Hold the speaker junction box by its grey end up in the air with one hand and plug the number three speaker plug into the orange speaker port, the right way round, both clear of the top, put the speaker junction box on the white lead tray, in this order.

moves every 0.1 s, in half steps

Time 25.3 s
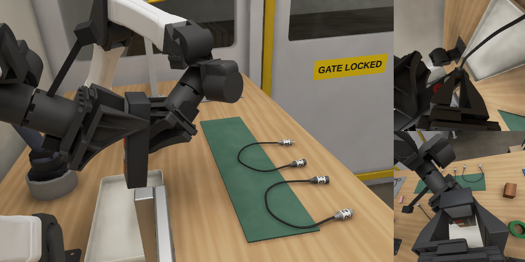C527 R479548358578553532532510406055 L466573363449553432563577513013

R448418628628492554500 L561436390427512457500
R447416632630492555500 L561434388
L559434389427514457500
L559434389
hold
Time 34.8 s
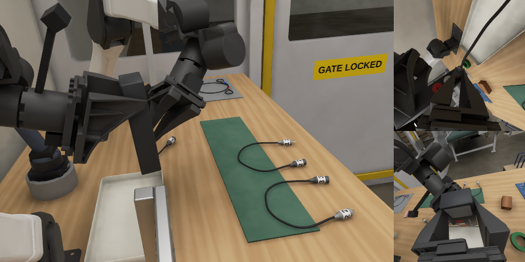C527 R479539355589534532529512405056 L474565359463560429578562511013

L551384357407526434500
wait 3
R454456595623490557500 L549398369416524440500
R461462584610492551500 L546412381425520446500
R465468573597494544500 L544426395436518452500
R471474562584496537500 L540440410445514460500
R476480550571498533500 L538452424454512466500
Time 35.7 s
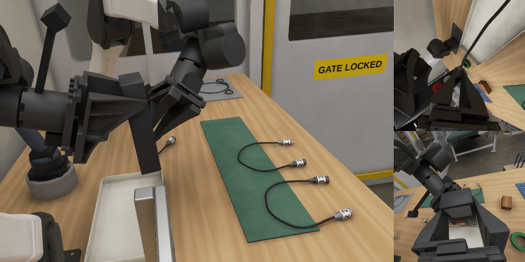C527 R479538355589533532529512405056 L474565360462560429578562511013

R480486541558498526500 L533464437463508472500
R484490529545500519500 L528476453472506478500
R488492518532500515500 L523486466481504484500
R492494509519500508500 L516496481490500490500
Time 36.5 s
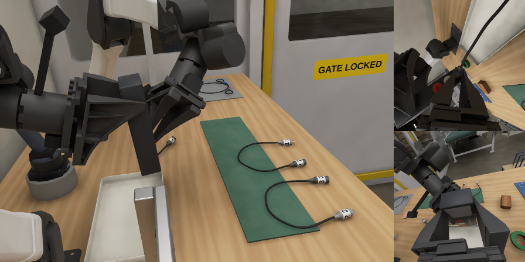C527 R479539355590532530529510405056 L474565360463561430577562512013

R498496500
hold
hold
hold
L507502493496500497529
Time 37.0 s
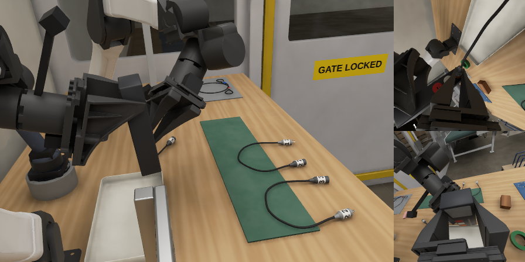C527 R479539355590532530528510405055 L474565361463561430577562512013

hold
hold
L507504495498500498500
R498492502506500501500 L505498503498500500500
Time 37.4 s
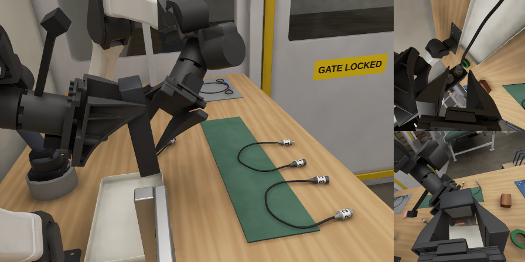C527 R479539355589533530528511405055 L474565360463560429578562512042

R498494502507500504500 L506488520500504502500
R498504502510504510500 L509472538499506504500
R500522500514508521500 L515450556498504502500
R502538498516516532500 L527446569498498500500
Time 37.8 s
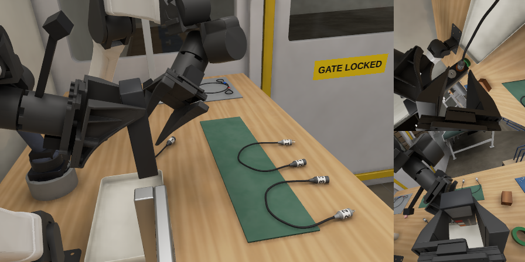C527 R479541355588536530526514405055 L476562364463561430579561511042

R507548493520522543500 L531472578506490499500
R510550492525528548500 L531492578513482498500
R510546492529530551500 L535490570511476494500
R505542497533530551500 L539486571512470490500
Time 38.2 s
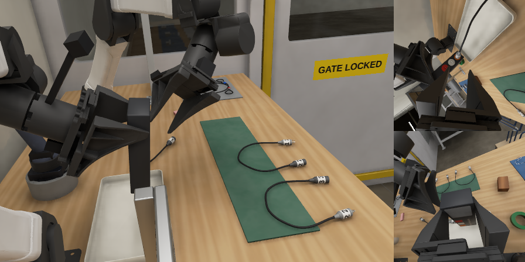C527 R481549352583551521511521403055 L480562373467563430576562520042

R500536502534530552500 L545480570511464488500
R497534505537530550500 L552478576511460486500
R495532507537530550500 L555480582513456486500
R492530511537530548500 L556484589513452486500
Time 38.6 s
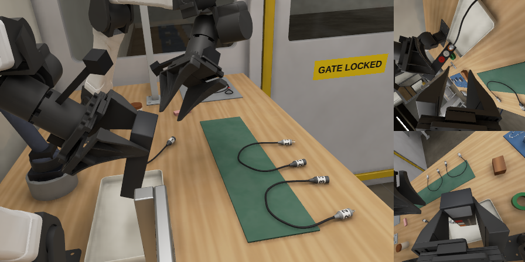C527 R481555350574566515492531405055 L486560383479568429574558535042

R491526513537528548500 L555486593515448487500
R489524514537528548500 L554488598515446487500
R486522518539528549500 L555488601513444484500
R486520520540528547500 L555488603513442484500
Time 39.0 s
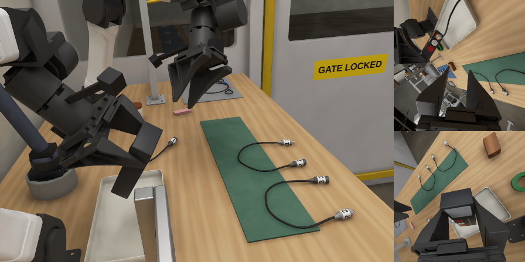C527 R481560349561578514472537411055 L492560396497573431565553554042

R484520521540528547500 L552488606512440482500
R483520523538528546500 L550490606512440482500
R481518525538528546500 L546490607510440482500
R480516527537530548500 L544490607510440482500
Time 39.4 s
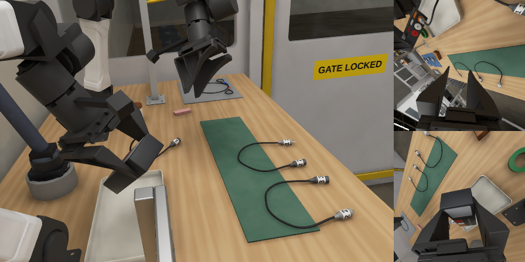C527 R479564349546587515453539421055 L497559411517576437552547571042

R478516528539530549500 L540492606508442481500
R478514528540530547500 L536492603508442481500
R476516530540528547500 L531494600508444481500
R474518529538528546500 L528494595506446481500
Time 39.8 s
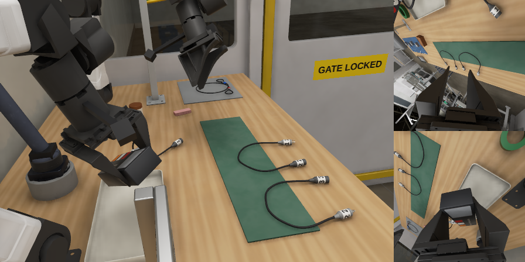C527 R476569348530594519434535433055 L500559425536576446536542584042

R470528529535528548500 L524494593506448479500
R468534526533530549500 L523496590506450479500
R466536526533530547500 L520496586504452478500
R466538526531530547500 L518496583504454480500
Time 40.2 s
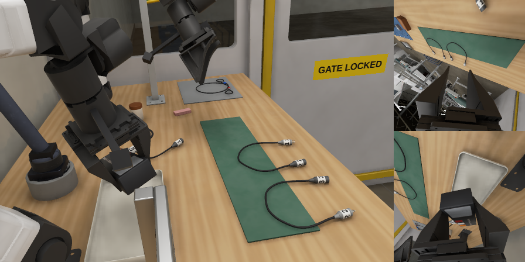C527 R473573349514595527419527447055 L501560436551575457520538590042

R464542525531530547500 L516498583504454480500
R466540528533530547500 L514498584504454480500
R467540532534532546500 L509500586504452478500
R471542533534530544500 L503504588504452480500
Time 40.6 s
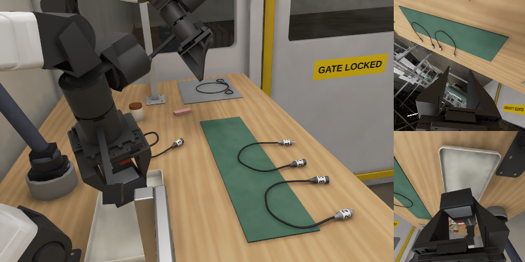C527 R469579349500594535409514462055 L501561447562572469505535593042

R473544531534528535500 L497506587504450480500
R478544526531524529500 L493508584504452482500
R484542521525518519500 L491510574503458486500
R489532516518512510500 L490510559502466488500
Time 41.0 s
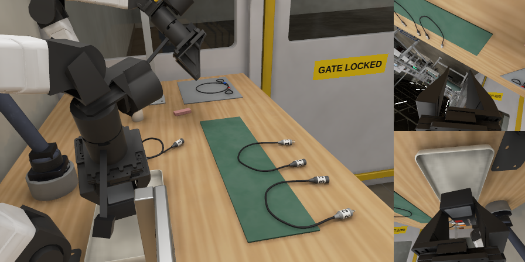C527 R466586349492591542404504474055 L499562457571569483489534593042

R495518515515506505500 L494506542
R497510516 L497504526
hold
hold
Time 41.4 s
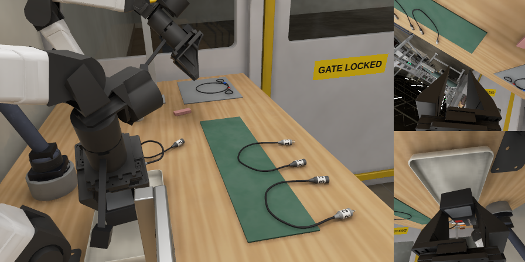C527 R465589349491590543403503475055 L498563460573567487485534593042

L502500511501494496500
hold
R506500511508500500500 L500500510
R515510505503492496500
R526520501497488495500
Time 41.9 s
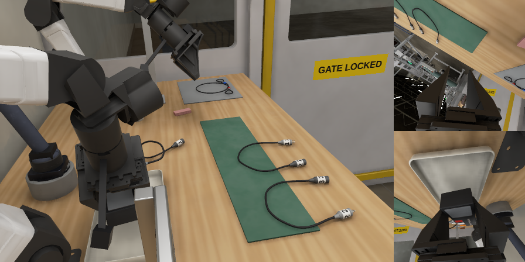C527 R465589349492590543403503475055 L498563460573567487485534593042

R531530500
R530538502497490495500
R527544506502494492500
R523548509504498493500
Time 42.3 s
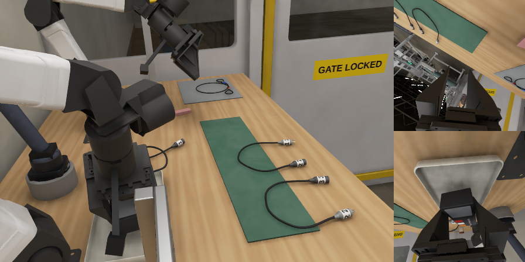C527 R467594348489591539404501471055 L498563460573567487485534593042

R517552507
R513548505503500495500
R508540502503500496500
R506530501500500498500
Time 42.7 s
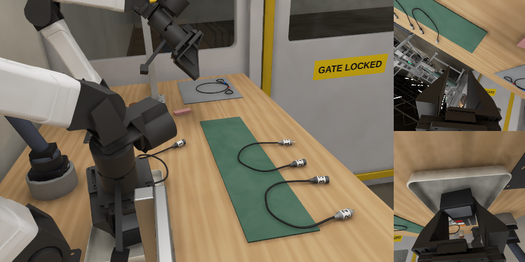C527 R467600348489592539404500471055 L498563460573567487485534593042

hold
R505514503
hold
hold
R500500500500500500500
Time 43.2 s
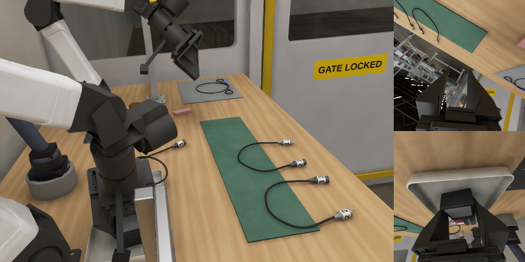C527 R467601348489591539404501471055 L498563460573567487485534593042

hold
hold
hold
R500500500
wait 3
R500500500500500500515
hold
hold
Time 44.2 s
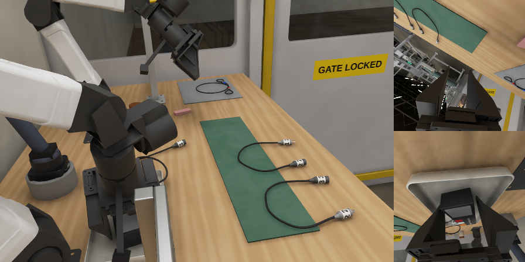C527 R467601348489591539404501470070 L498563460573567487485534593042

hold
R500498500
R493486496500500502500
R487466493499498506500
R484428491500496508500
R485386491504494509500
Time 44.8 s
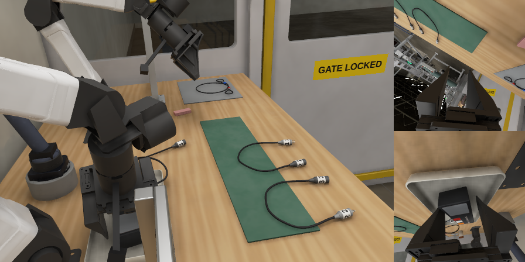C527 R466597347487592538405499470070 L498563460573567487485534593042

R492356488509494508500
R492348478
R489370473504498509500
R489402475500498510500
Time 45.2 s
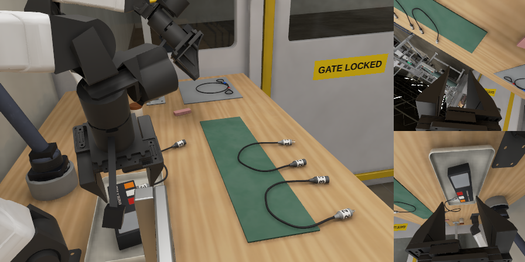C527 R470577347490590543404503471070 L498563460573567487485534593042

R486438481498498510500
hold
hold
hold
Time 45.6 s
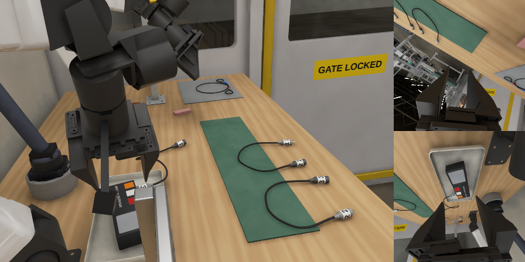C527 R468572345487590541404500470070 L498563460573567487485534593042

hold
hold
hold
hold
